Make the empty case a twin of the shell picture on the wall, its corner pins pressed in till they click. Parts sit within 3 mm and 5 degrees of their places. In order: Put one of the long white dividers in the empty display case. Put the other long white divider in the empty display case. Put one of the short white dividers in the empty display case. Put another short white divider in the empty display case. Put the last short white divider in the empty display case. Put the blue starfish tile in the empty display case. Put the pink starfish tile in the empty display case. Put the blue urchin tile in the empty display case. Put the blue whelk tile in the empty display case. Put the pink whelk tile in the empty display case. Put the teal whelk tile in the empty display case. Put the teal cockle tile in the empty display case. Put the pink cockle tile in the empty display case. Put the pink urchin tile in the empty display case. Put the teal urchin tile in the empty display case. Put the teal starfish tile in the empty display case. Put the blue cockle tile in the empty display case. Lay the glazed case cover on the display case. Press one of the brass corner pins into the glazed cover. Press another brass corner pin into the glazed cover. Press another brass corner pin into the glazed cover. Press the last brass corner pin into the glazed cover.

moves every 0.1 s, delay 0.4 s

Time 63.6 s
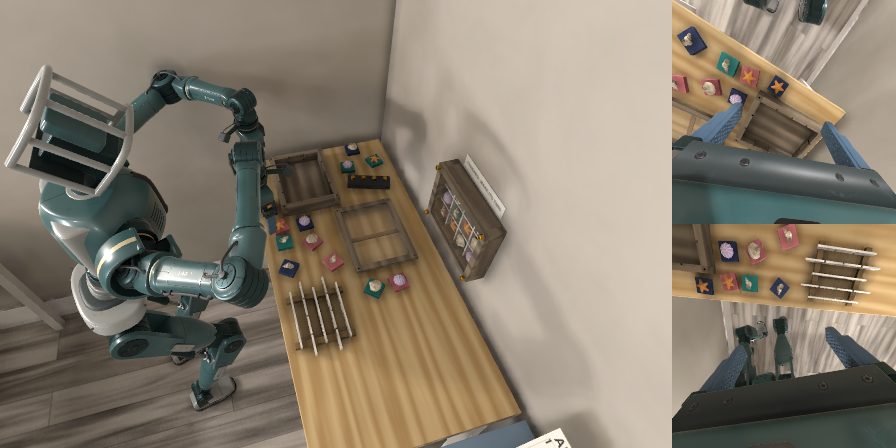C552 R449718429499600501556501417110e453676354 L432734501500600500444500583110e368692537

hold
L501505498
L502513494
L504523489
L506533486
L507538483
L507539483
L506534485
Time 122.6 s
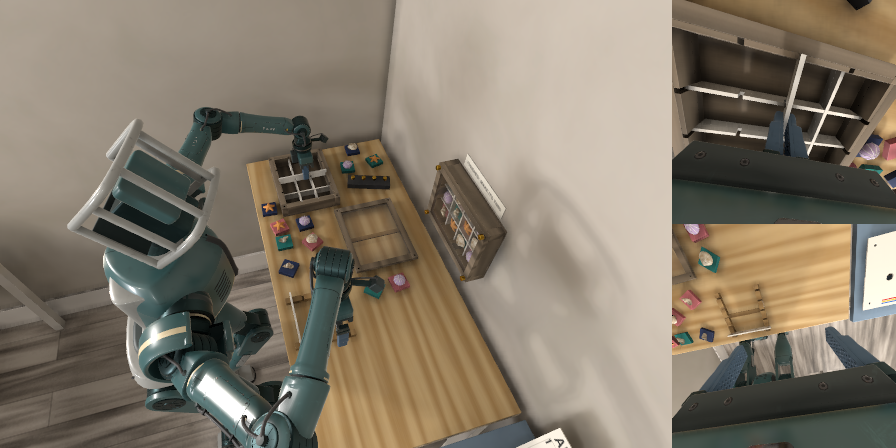C552 R498718356499600501528501404110e479676284 L469785532502600494528493404004e398712517

hold
hold
hold
L500501500499500503500
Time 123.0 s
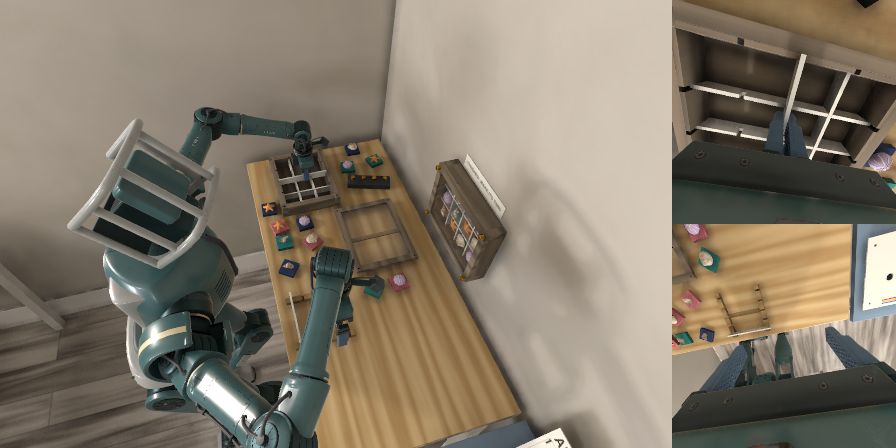C552 R498718356499600501528501404110e479676284 L469787532501600500528500404004e398712517

L499501500499500504500
L500502500499500503500
L500502500
hold
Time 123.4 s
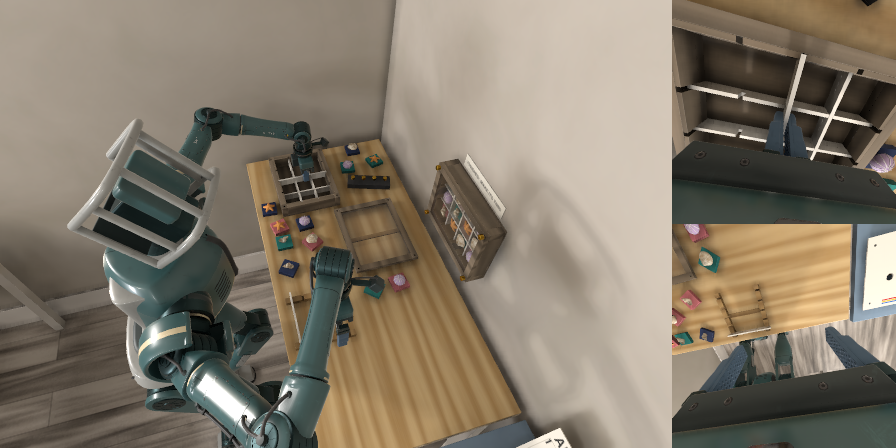C552 R498718356499600501528501404110e479676284 L469787532500600499528500404004e399712517

L501500501
L502500501
L501501500501500499500
L501502500501500498500
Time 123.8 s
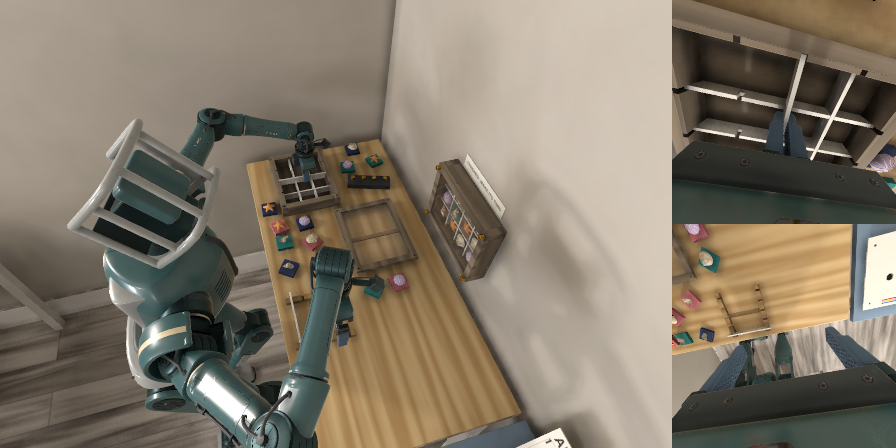C552 R498718356499600501528501404110e479676284 L469788532497600498528499404004e400713517

L501502500501500497500
L500502500
hold
L500501500
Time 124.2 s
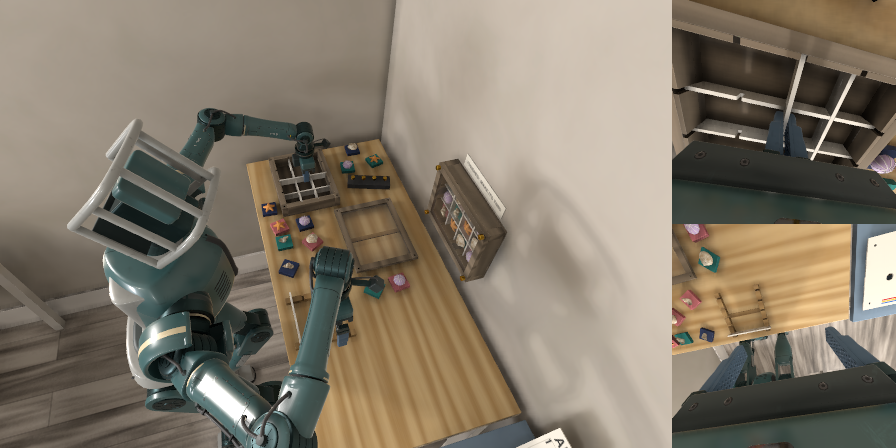C552 R498718356499600501528501404110e479676284 L469788532498600499528500404004e400713517

hold
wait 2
L500504500
L500507500
L500507500
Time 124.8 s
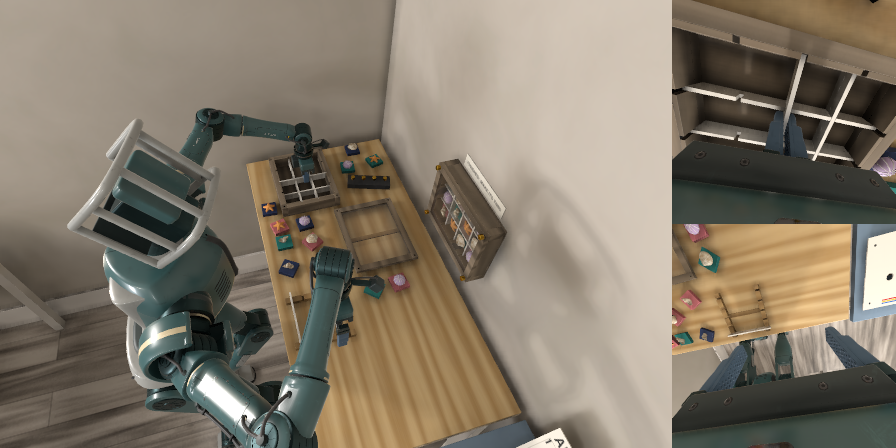C552 R498718356499600501528501404110e479676284 L469789532500600500528500404004e399713517

L500504500
L500502500
hold
hold
L500501500500500500516
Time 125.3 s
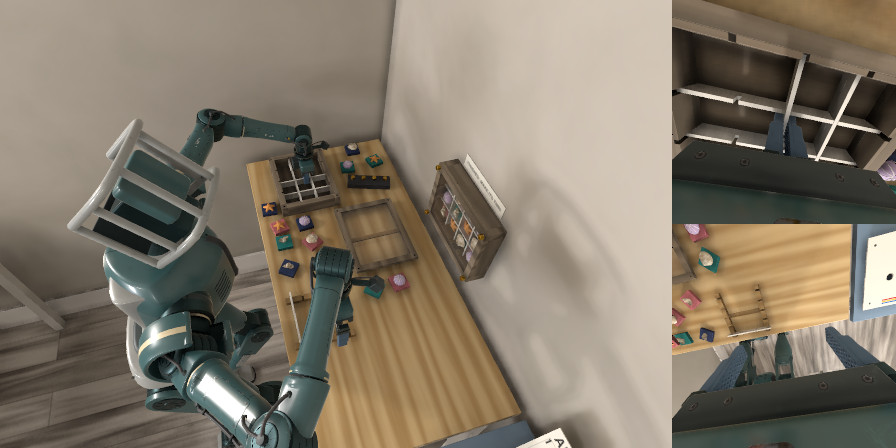C552 R498718356499600501528501404110e479676284 L469791532500600500528500404004e400713517

hold
hold
hold
hold
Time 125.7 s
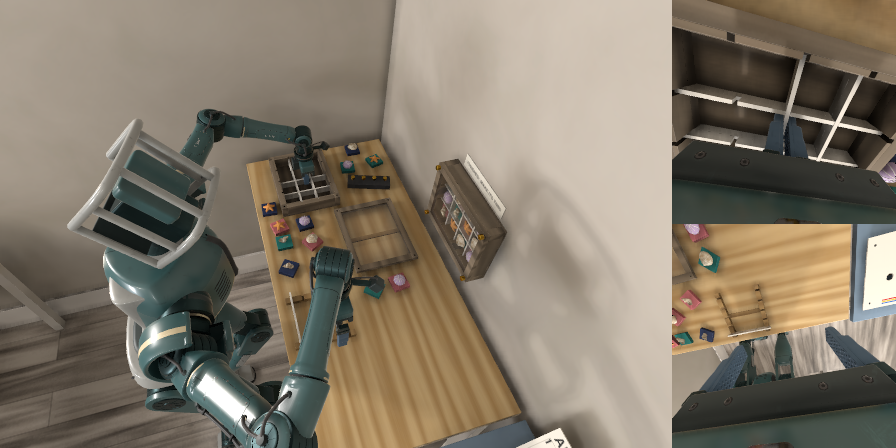C552 R498718356499600501528501404110e479676284 L469791532500600500528500404004e400713517

hold
L500487500
L500474498
L500464487500504499500
L500464474500508500504
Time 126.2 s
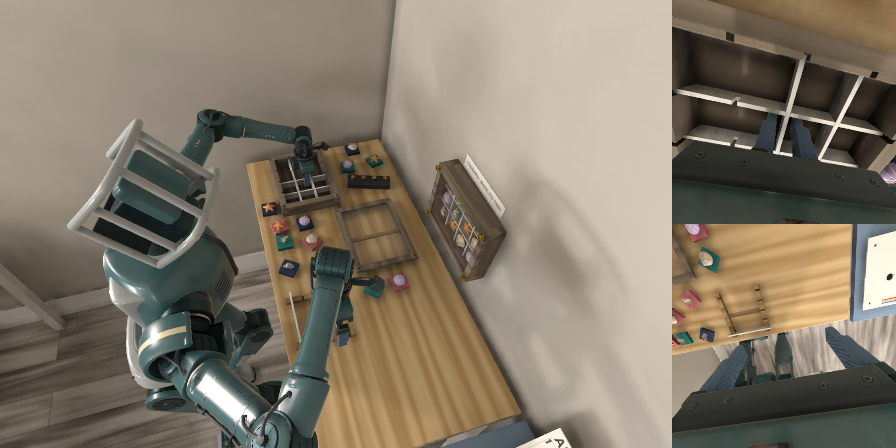C552 R498718356499600501528501404110e479676284 L469791532500600500528500404020e400714517

L500476458500513500500
L500491447500517500500
L499500441499519500500
L500501440499519501500e509498500
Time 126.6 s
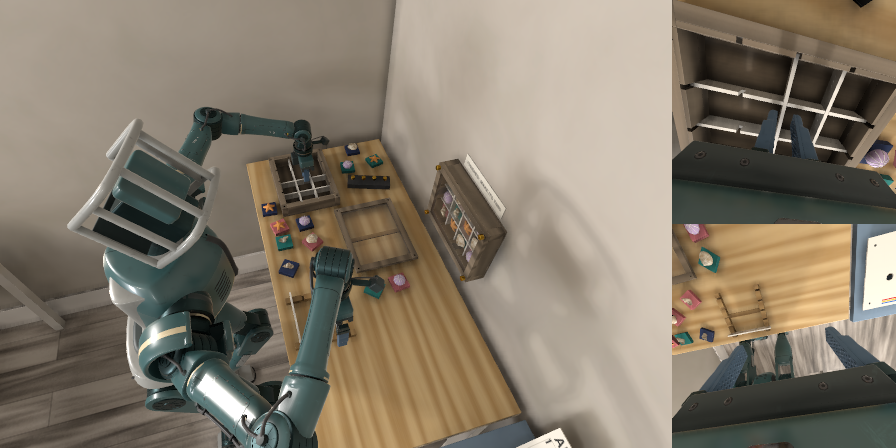C552 R498718356499600501528501404110e479676284 L469779527501600500523500403022e396710517

L499501440499518501500
L500500440500518500500
L499501441500519500500
L499500440499519500500
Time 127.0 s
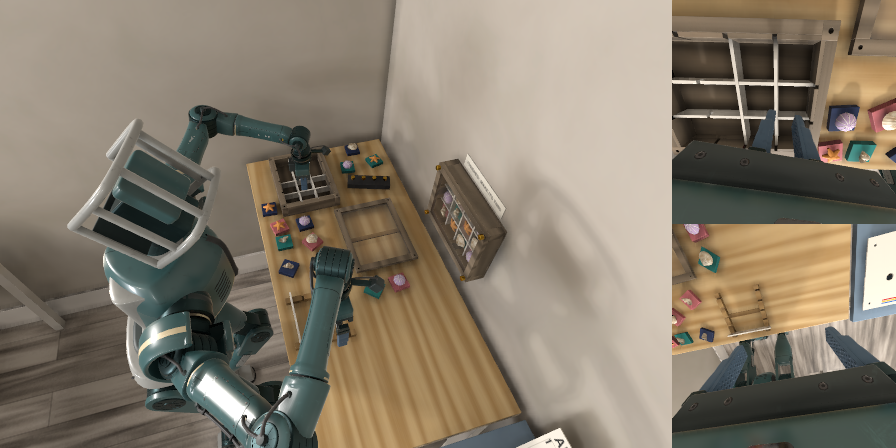C552 R498718356499600501528501404110e479676284 L470776507501600500501500400024e396710517

L499500440499519500500e533501493
L499500440499518500500e538500490
L500500441500518500500
L499501442500519500500
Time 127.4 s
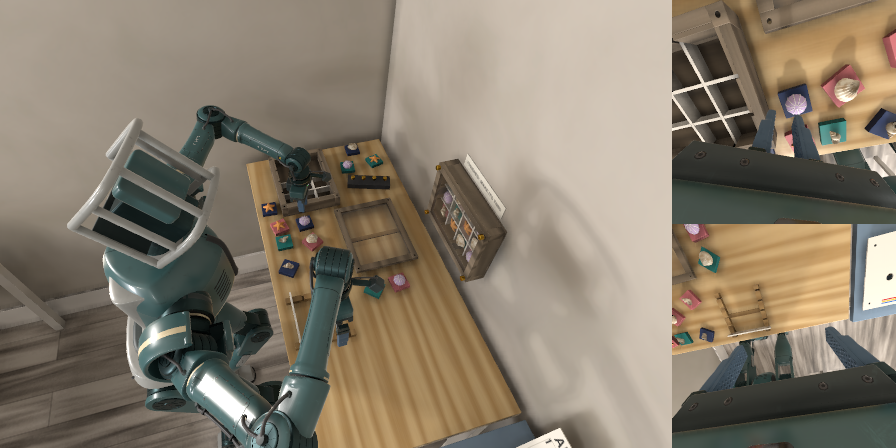C552 R498718356499600501528501404110e479676284 L470777480501600501471501404024e405711516

L499501441499519500500
L499500441499518501500
L500500441500518500500e549503469
L500501441500519500500e548503464
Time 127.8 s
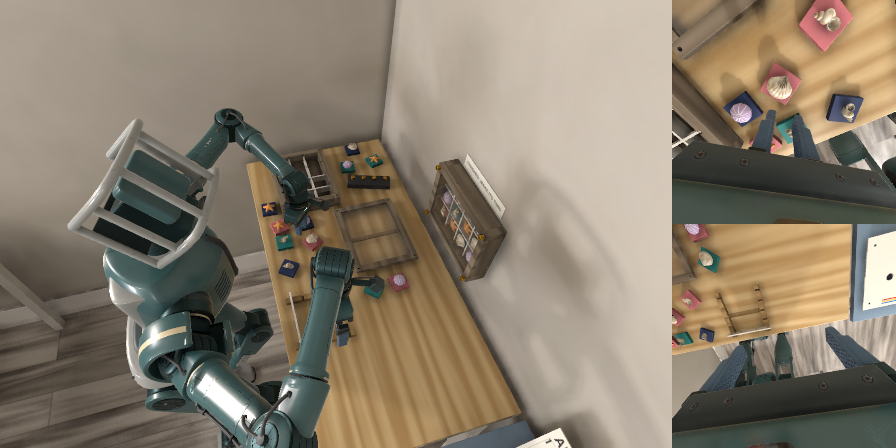C552 R498718356499600501528501404110e479676284 L470777458501600501450501414024e422712512

L499501441499519500500e545502460
L499500441499518500500
L499500441500518500500
L500500441500519500500
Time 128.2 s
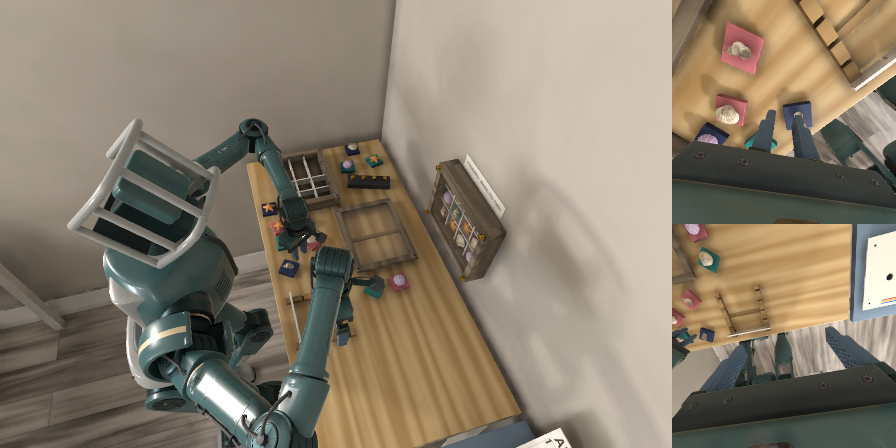C552 R498718356499600501528501404110e479676284 L470777433501600501428501430024e442713499

L500501442500519500500
L500501445499517500500
L499505458499513500500
L500509473499509499500
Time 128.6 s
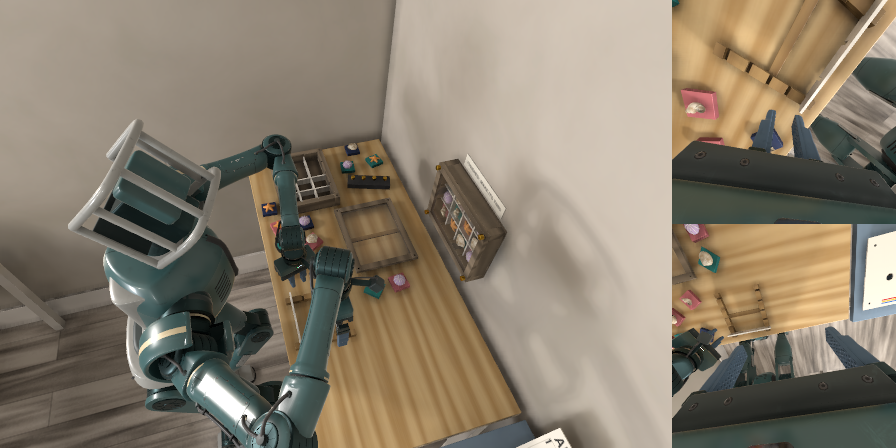C552 R498718356499600501528501404110e479676284 L470777406500600501411500455024e459715479

L500508488
hold
L500500500500500500500
hold
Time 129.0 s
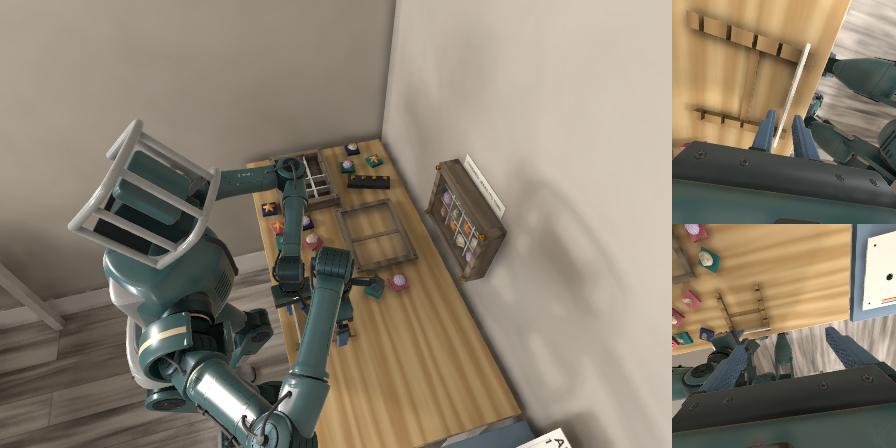C552 R498718356499600501528501404110e479676284 L470779389500600501404500472024e466717462

hold
hold
hold
L500508500
L500517500
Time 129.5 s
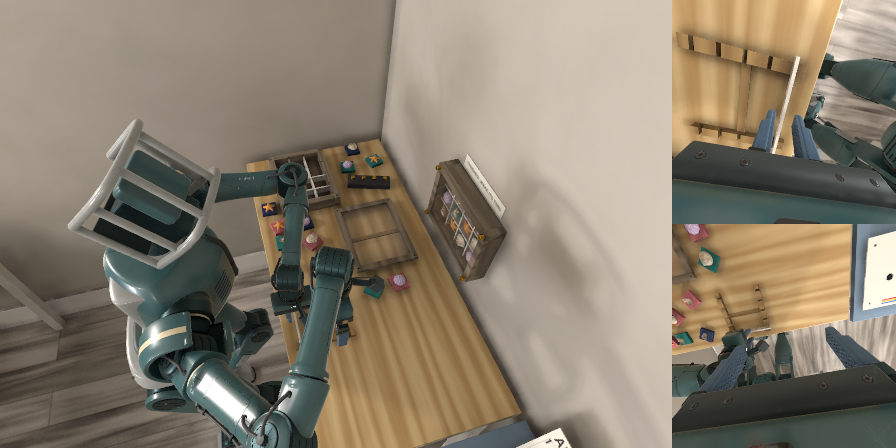C552 R498718356499600501528501404110e479676284 L470780387501600500403501474024e467717461

L500523500
L500523501
L500518500
L500512500
hold
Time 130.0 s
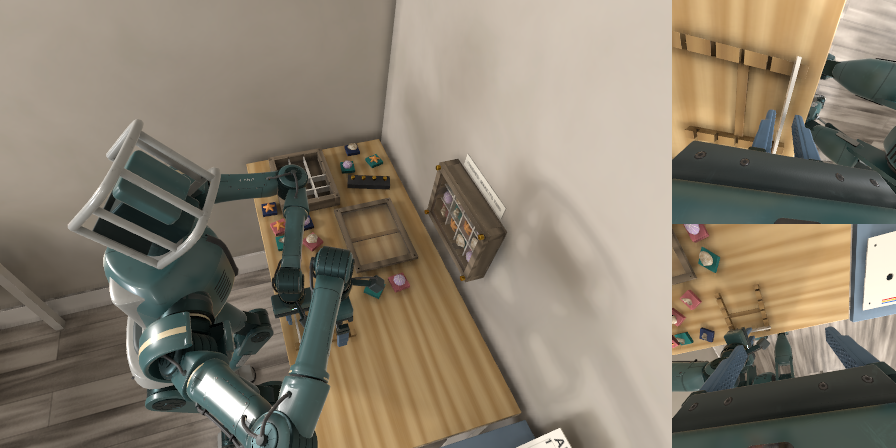C552 R498718356499600501528501404110e479676284 L471787387501600500403501474024e466720461

hold
L500500500
L500500500500500500476
hold
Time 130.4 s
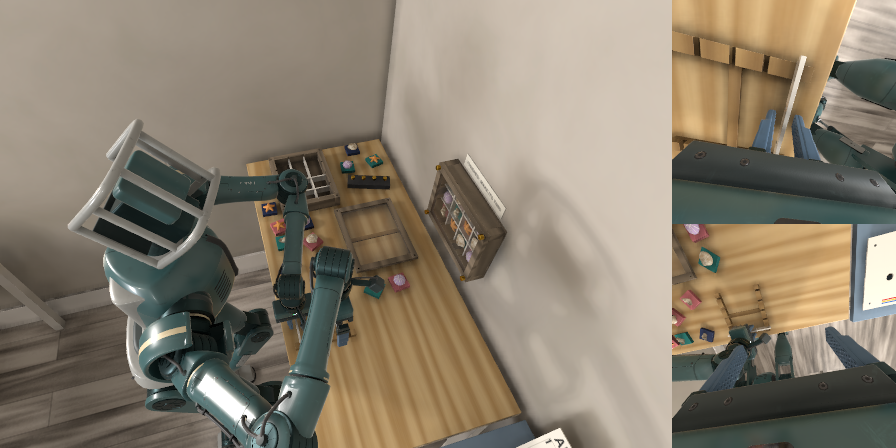C552 R498718356499600501528501404110e479676284 L471791387500600500403501474024e466723460

hold
hold
hold
hold
hold
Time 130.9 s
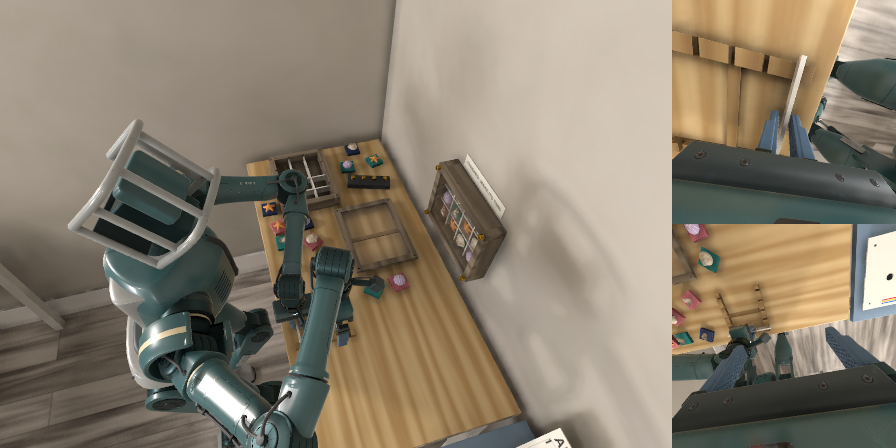C552 R498718356499600501528501404110e479676284 L471791387500600500403501474005e466723460

hold
L500487500
L500474502500499500500
L500462511500497500500
L500460523499493500500
L500472540499489501500
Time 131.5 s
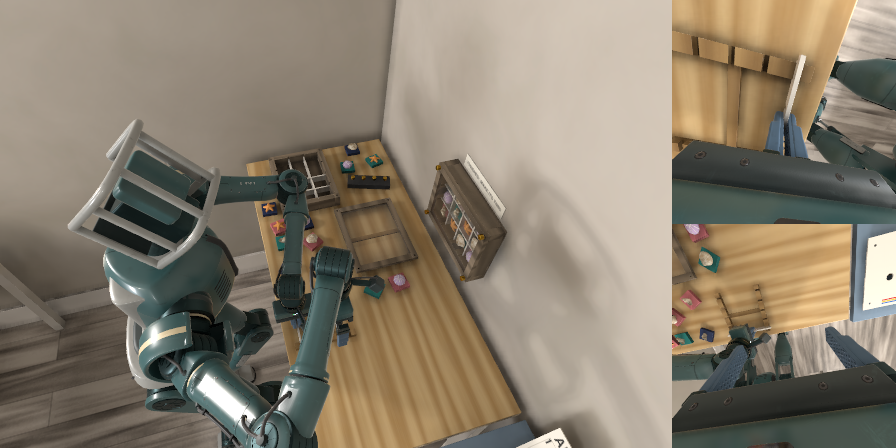C552 R498718356499600501528501404110e479676284 L470791387500600500403501474004e466722461

L499489553499485501500
L498499559499483501500
L498500560499482501500
L499501560500482501500e459495551
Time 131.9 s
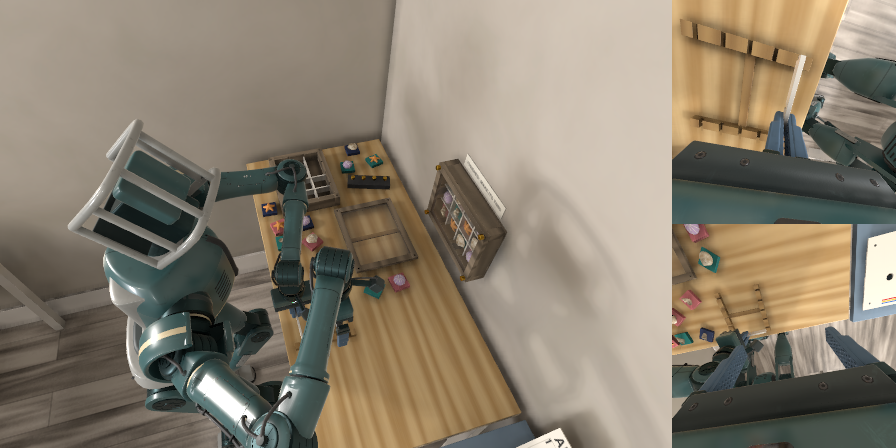C552 R498718356499600501528501404110e479676284 L470776393501600499405501468004e463715471

L499501560500483501500e455493547
L499501560499483501500
L499500560499483501500
L499500560499483501500
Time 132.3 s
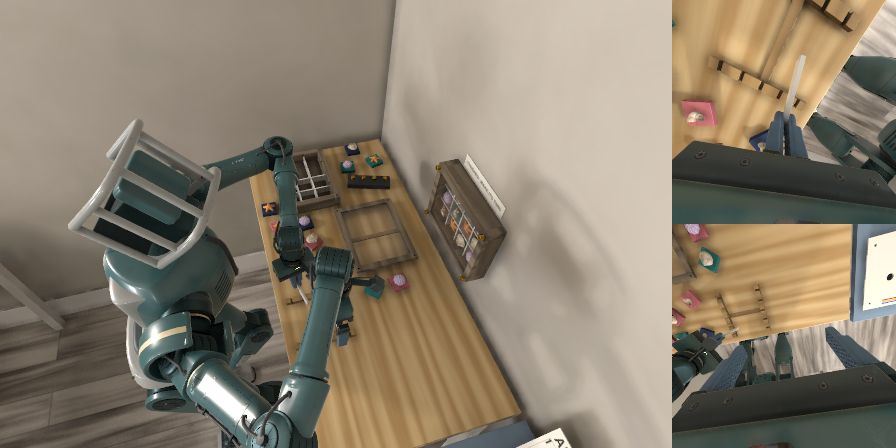C552 R498718356499600501528501404110e479676284 L469775421500600497418499443004e448714494

L500500560500483501500
L500500560500482501500
L499500559500483501500
L499500560499483501500
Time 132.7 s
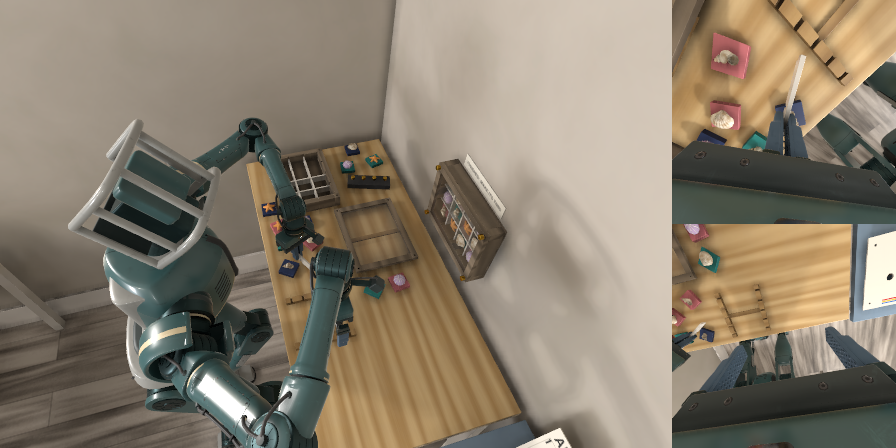C552 R498718356499600501528501404110e479676284 L469775443500600496432497427004e426712510

L500500561499483501500
L500501560499482501500e468494505
L499501560500483501500
L499500560500483501500
